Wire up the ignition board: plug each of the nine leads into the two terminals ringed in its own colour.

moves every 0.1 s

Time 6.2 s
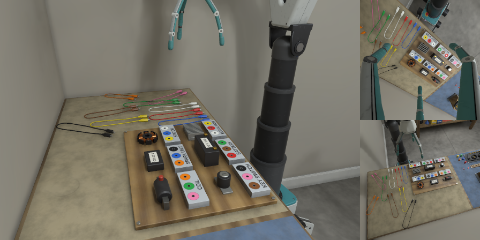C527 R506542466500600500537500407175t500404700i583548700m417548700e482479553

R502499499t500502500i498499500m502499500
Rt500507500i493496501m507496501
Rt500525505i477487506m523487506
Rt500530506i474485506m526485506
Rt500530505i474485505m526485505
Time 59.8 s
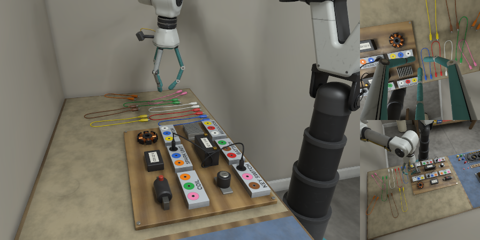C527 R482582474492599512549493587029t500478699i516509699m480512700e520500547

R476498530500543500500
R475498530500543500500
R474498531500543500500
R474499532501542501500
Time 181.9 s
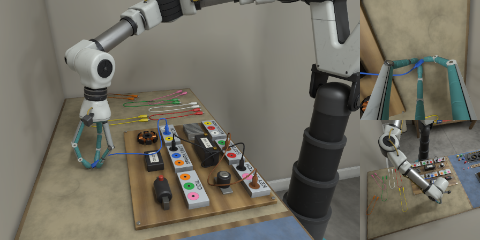C527 R434621415488599492412493547016t500488700i516509700m489507700e489516490

Rt500503499m506496498
Rt500504498i499500499m506495497
Rt500504499i498500499
Rt500505499i497499499
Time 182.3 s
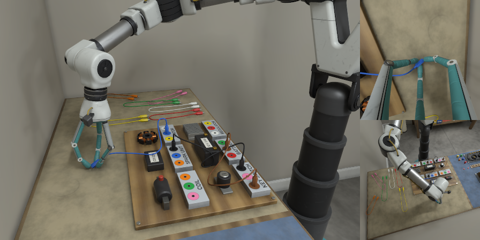C527 R434621415488599492412493547015t500489699i516509699m490506699e489516490

hold
hold
R502493500
R502488500
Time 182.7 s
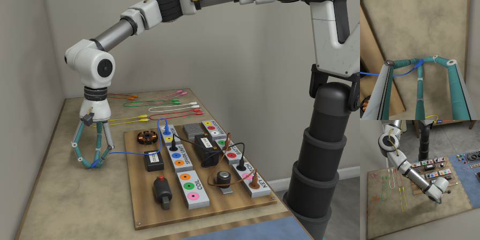C527 R434620415488599492412493547014t500489700i515509699m490506699e489516491

R503482501
R505480502
R505484501
R503490501
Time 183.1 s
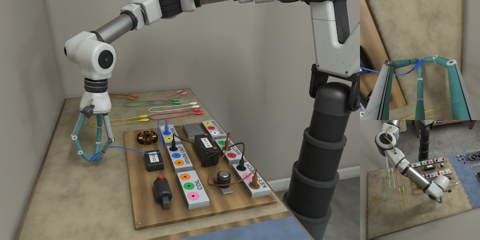C527 R435615416487599492412492547014t500489700i515509699m490506699e489513493

R502495500
hold
hold
hold
Rt500499500i497498501m501498500
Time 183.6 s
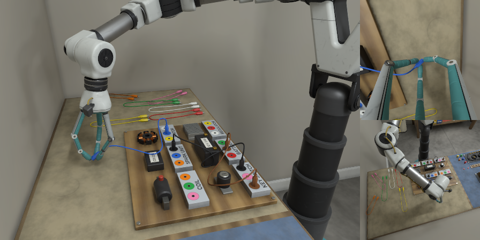C527 R435615416488599492412493547014t500489700i515509699m490506699e489513493

hold
Rm502497500
Rt500502499i496498500m503496500
Rt500503498i495497499m504497499
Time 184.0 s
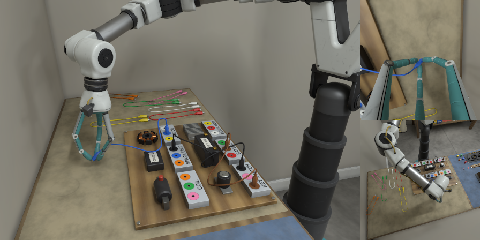C527 R435615416488599492412493547013t500487700i513507701m490505700e489513493

Rt500505498
hold
hold
hold
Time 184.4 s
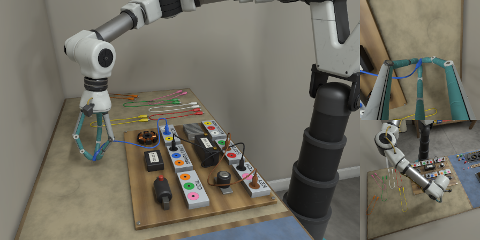C527 R435615416488599492412493547011t500489699i511506700m490506700e489513493

R503494501t500501500i494497498m506497498
R505489502t500506498i488493495m512493495
R507484503t500512496i482490492m518489492
R508482504t500514494i483490492m519488491
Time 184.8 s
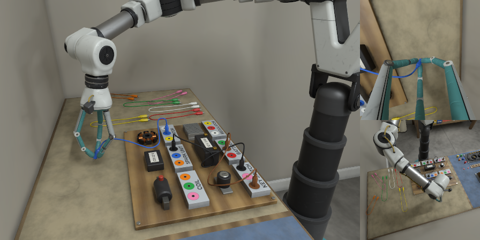C527 R436613416488599492412493547008t500489699i509505699m491505700e489511495

R507486502t500513495i484491493m518489492
R504491501i485491494
hold
Rm517488492
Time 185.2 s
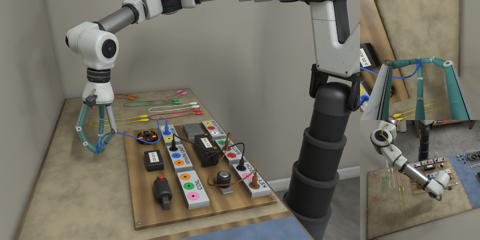C527 R437609417487599492412492547007t500490698i508505699m492505700e489510496

hold
hold
R506489500500499499500
R512479500500497499500
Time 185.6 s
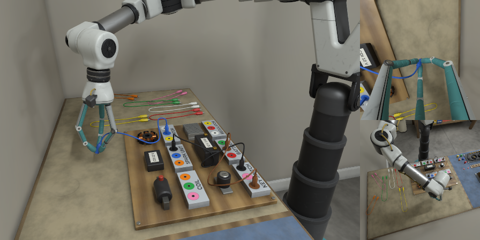C527 R438609417488599492412493547007t500490698i508505699m491505700e489510496

R522466501502493497500e500483508
R532459501505487495500
R545460501509480492500
R555466500512475490500t500513495i484490493m518486491
